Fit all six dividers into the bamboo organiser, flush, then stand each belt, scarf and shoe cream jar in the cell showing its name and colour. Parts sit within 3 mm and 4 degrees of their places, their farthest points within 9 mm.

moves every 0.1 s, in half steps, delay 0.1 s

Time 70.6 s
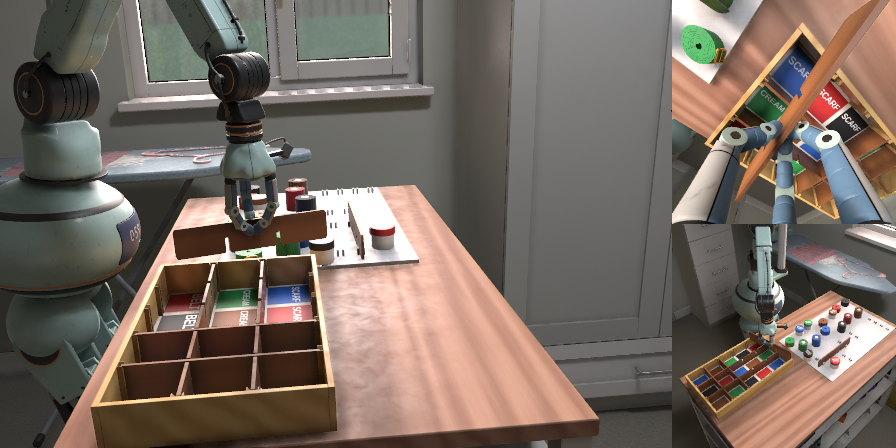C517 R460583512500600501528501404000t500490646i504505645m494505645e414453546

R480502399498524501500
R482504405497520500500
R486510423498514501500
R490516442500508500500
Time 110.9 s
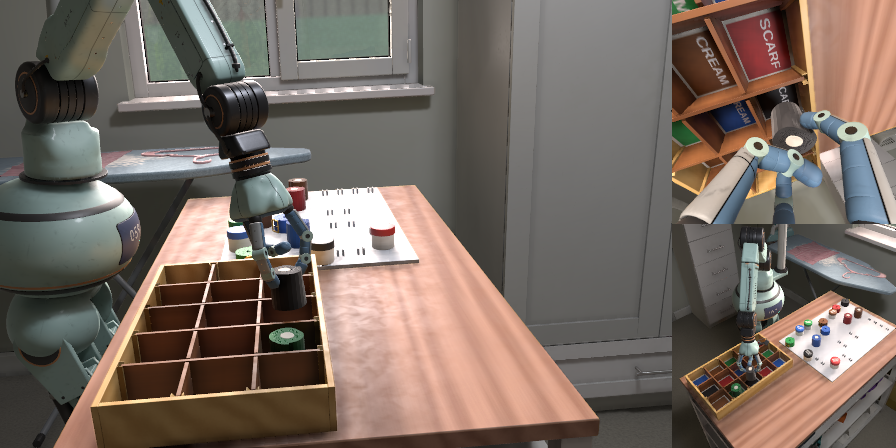C517 R475589478520597484574475438042t500528602i526514647m474514647e419466529

R492520503
R494536502
R498550501
R502554499t500500499
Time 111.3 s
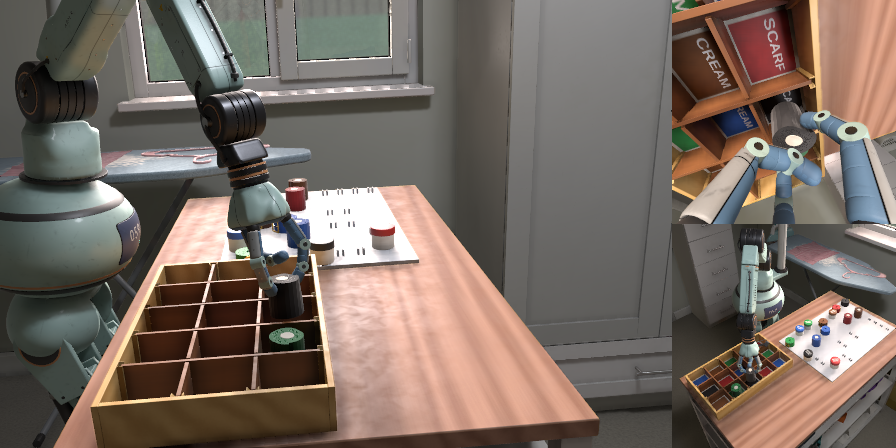C517 R473594478519597484574475438042t500528603i526514647m474514647e420468528

R500548500
R500532500t500500501
R498518501t500500501
hold
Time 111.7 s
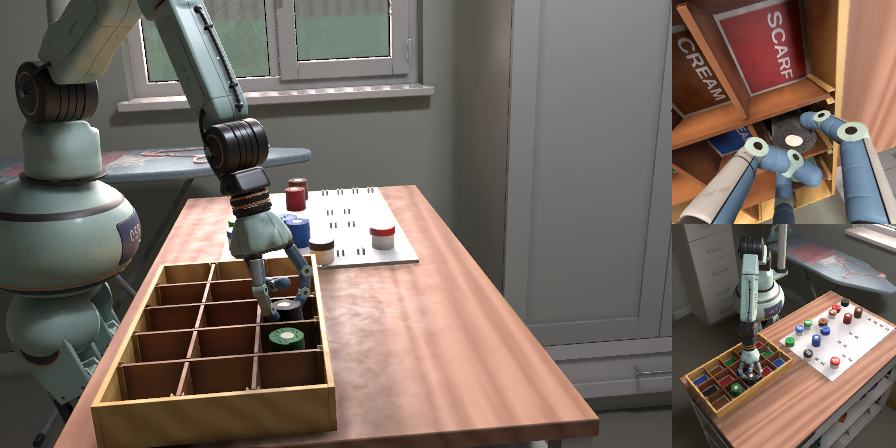C517 R474604478519597484574475438042t500528602i526514647m474514647e423474525

hold
R500500500t500500499
hold
Ri504503500m497502500
hold
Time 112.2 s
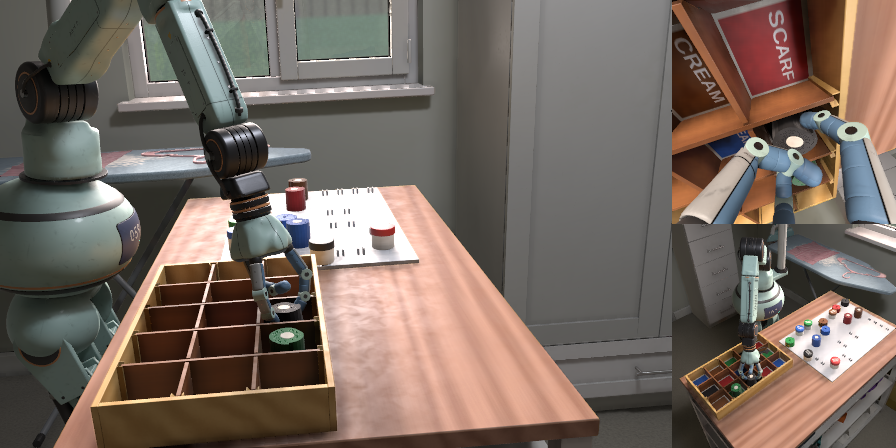C517 R473605478520597484574475438042t500528602i526514647m474514647e424474525

hold
Ri504502500m497502500
Ri504502500m497502500
Ri504502500m497502500
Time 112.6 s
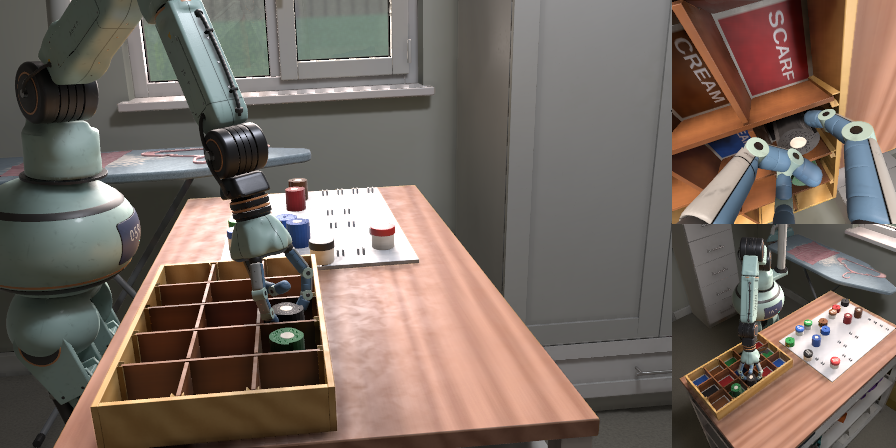C517 R473605478520597484574475438049t500528602i531518647m471517647e424474525

Ri504503500m497502500
Rm496502499
Rm496502500
Rm497502500
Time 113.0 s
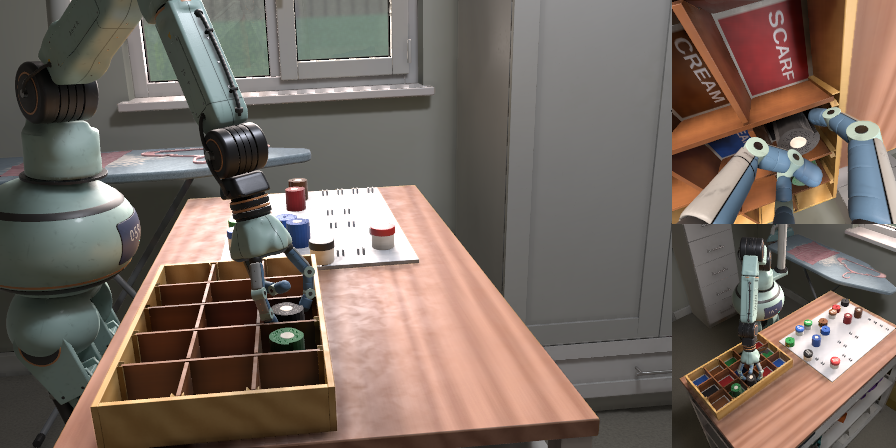C517 R473605478520597484574475438055t500528602i535520647m467519647e424474525

Ri501500500
hold
hold
R500482500
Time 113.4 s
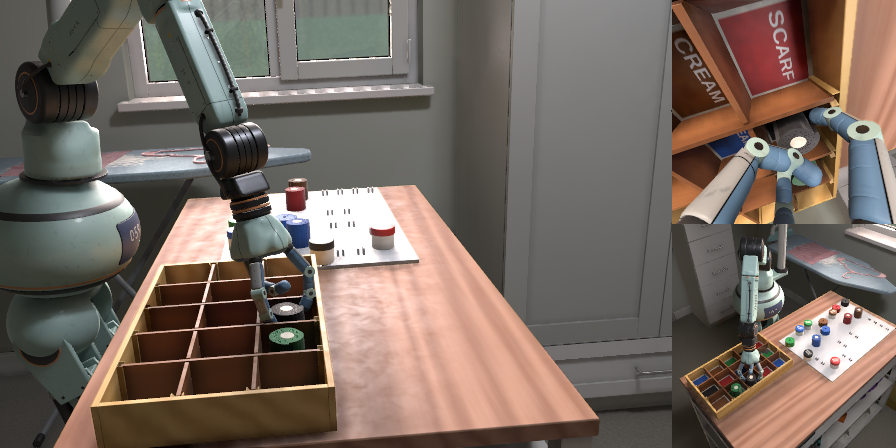C517 R473605478520597484574475438057t500528602i535520647m465520647e424474525

R502462506
R510452530
R519452561
R527468588
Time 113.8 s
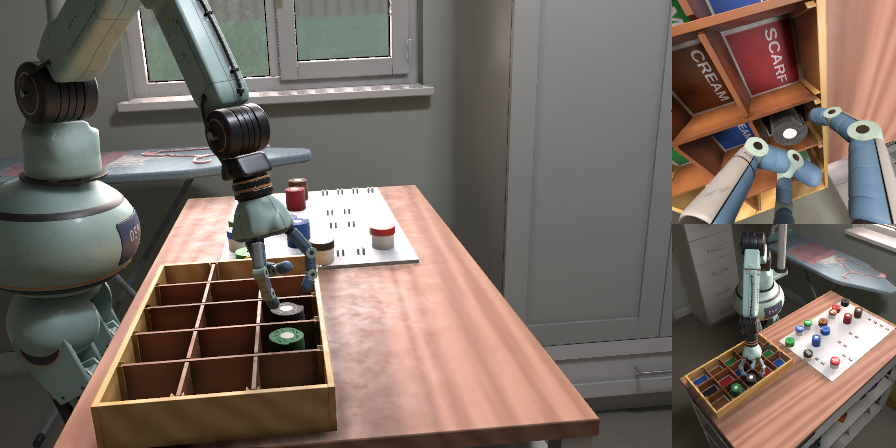C517 R475597483520597484574474438057t500528602i536520647m465520647e422470528

R533486601500502500500
R533496606
R533498606
R533500608
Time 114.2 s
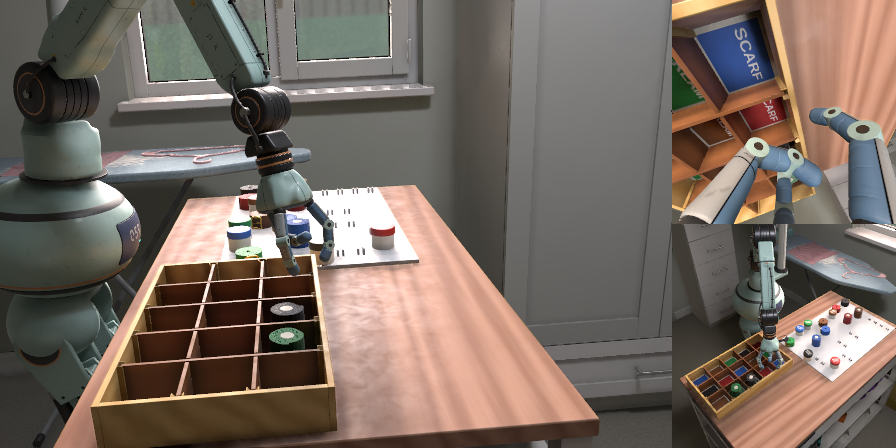C517 R482594504520597483574474438057t500528602i536520647m465520647e424464541

R530500608
R529500609
R526500609
R523500608502502499500
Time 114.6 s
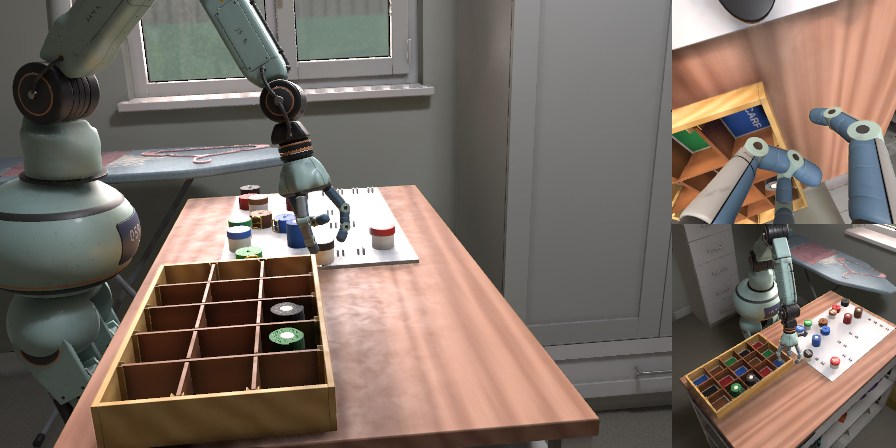C517 R489594528519597483574474438057t500528602i536520647m465520647e428462553

R519500609
R514500610
R513500611
R510500611
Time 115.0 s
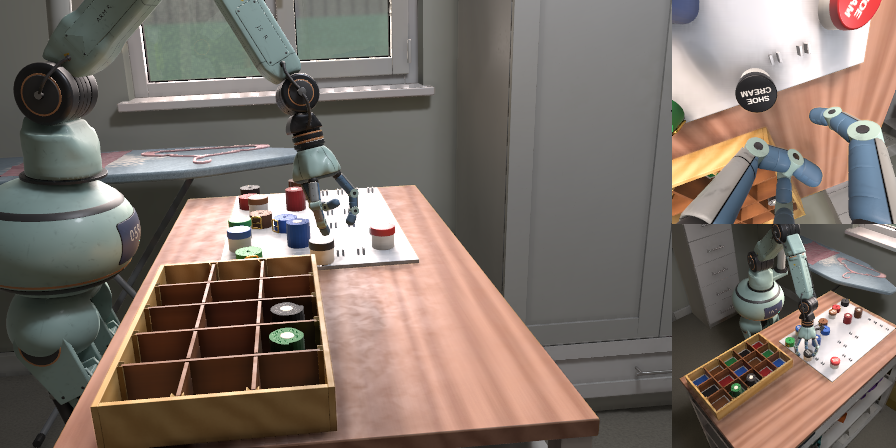C517 R492593552520597483573474437057t500528602i536520647m465520647e430462566

R506500612501502502500
R503500612
R498500612
R494500610
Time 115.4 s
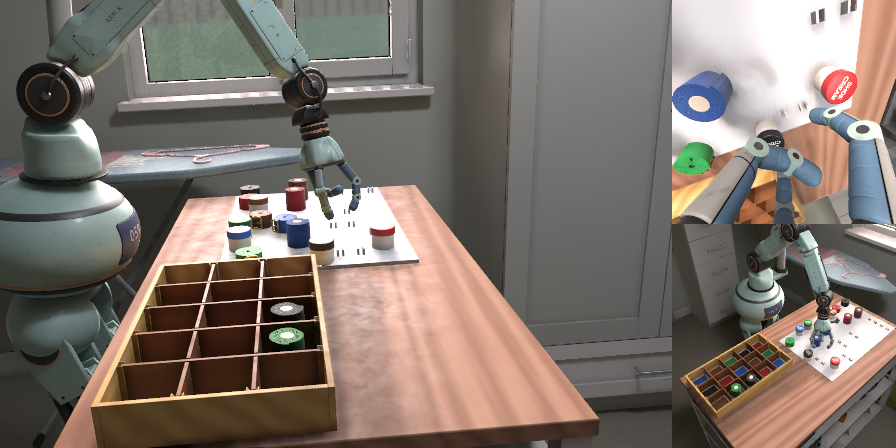C517 R494593577519597483573475436057t500528602i536520647m465520647e430463579

R491500613
R489500610
R483500609
R481498610
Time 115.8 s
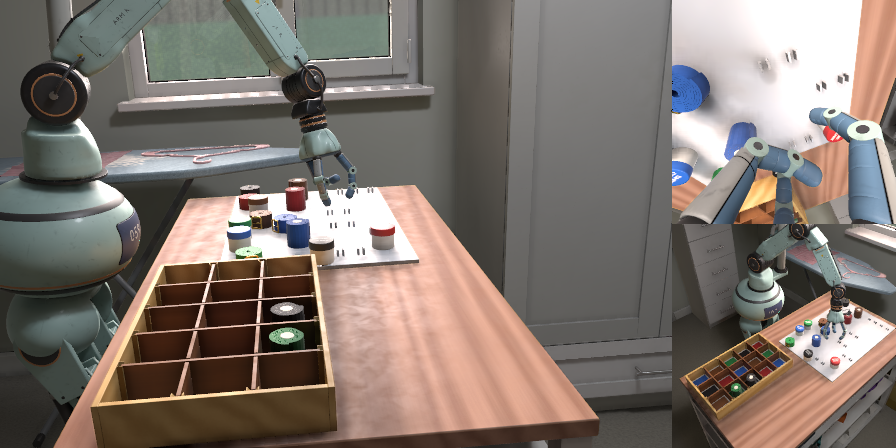C517 R492593601519597483573475436057t500528602i536520647m465520647e429464592

R479498610500502500500
R475500608
R471502606
R468500606
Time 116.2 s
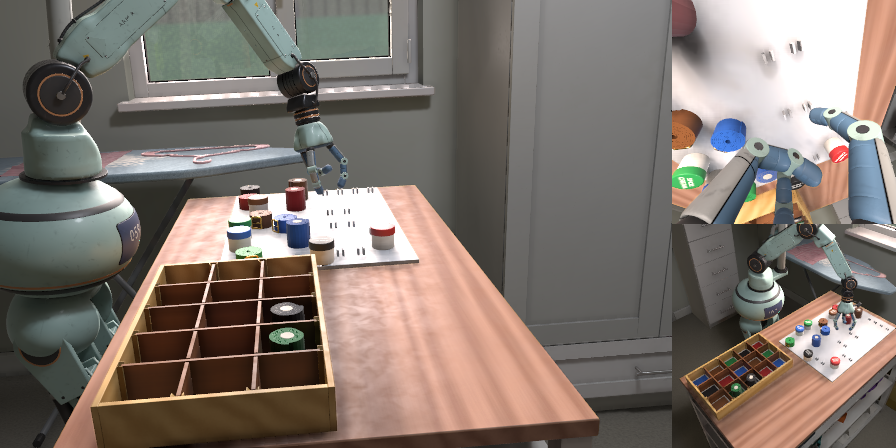C517 R487593625519597482572474436057t500528602i536520647m465520647e427466604

R465500605
R462500605
R459500605503502500500
R457500601
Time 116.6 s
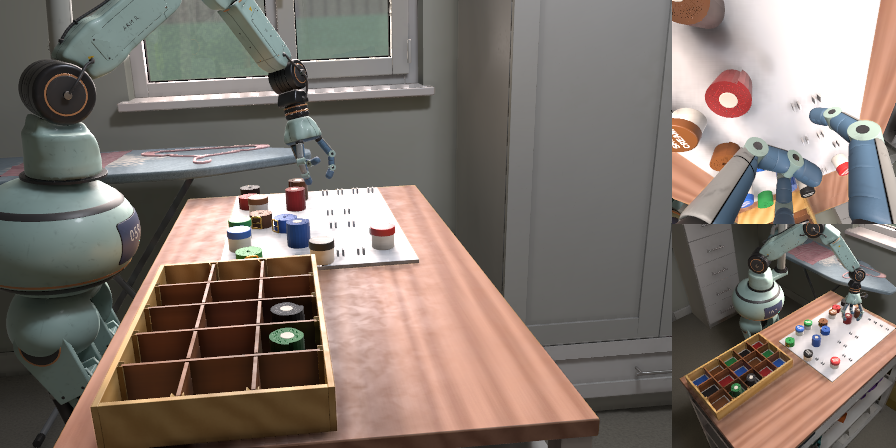C517 R479593648519597482572474436057t500528602i536520647m465520647e422470616

R457500601
R459502600
R462504595500500500500
R469510577
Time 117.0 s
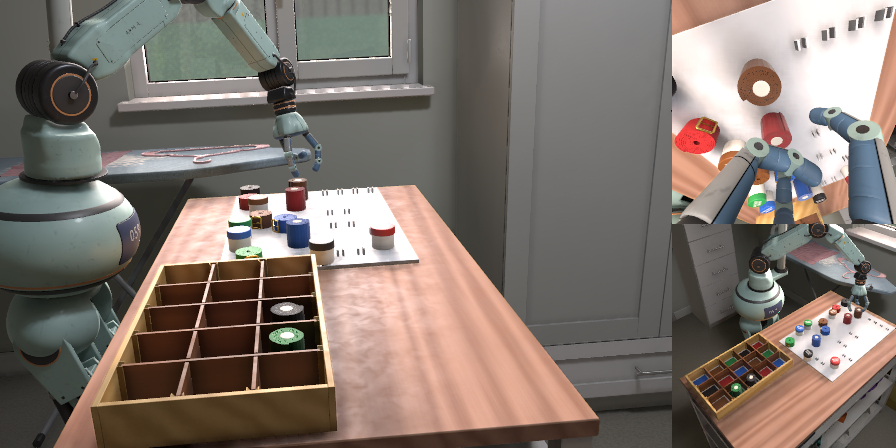C517 R470593670519597483571475435057t500528602i536520647m465520647e417475628

R474516558
R484518535
R492516519
R498512507
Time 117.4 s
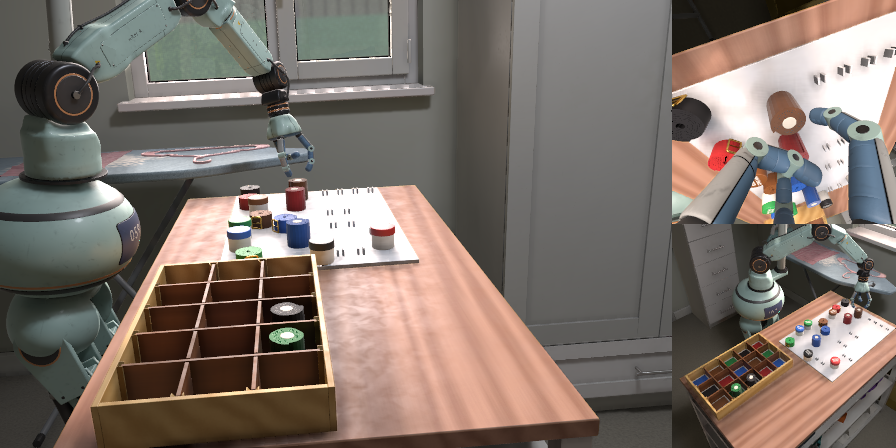C517 R465597681518597482571474435057t500528602i536520647m465520647e415481636

R501506502
hold
hold
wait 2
R500508500
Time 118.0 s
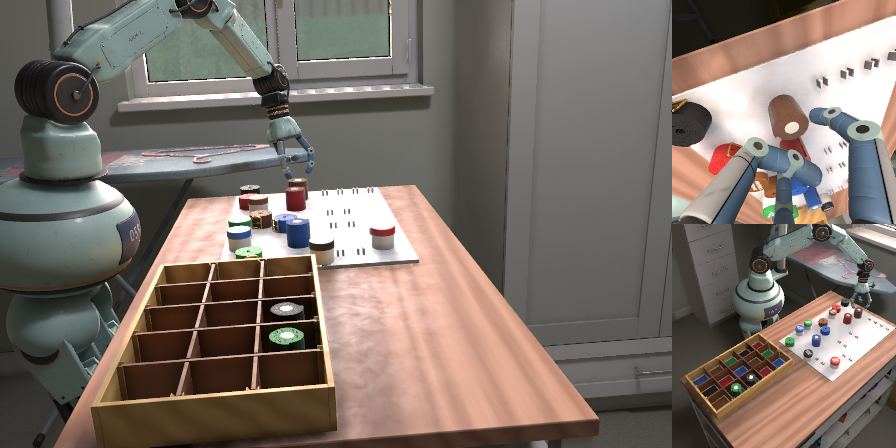C517 R465598682519597483571475435057t500528602i536520647m465520647e415483636

R499516498
R499526498
R500530500
R500526500
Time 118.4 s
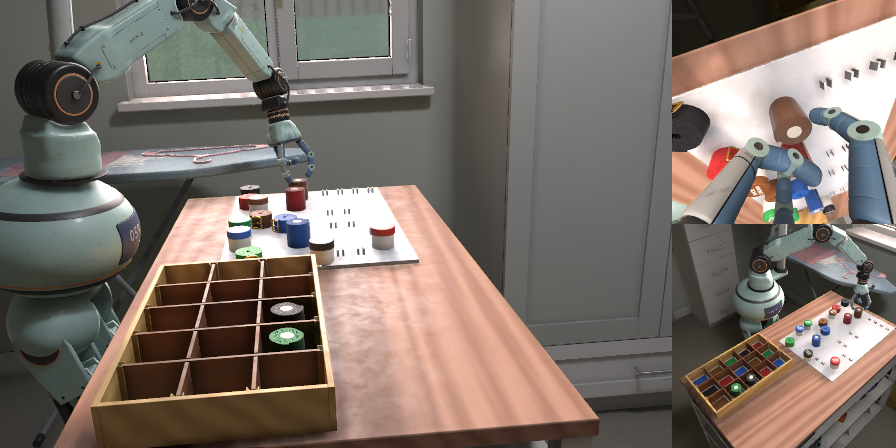C517 R465601682519597483572475435057t500528602i536520647m465520647e415485637

R500518500
R500510500
hold
hold
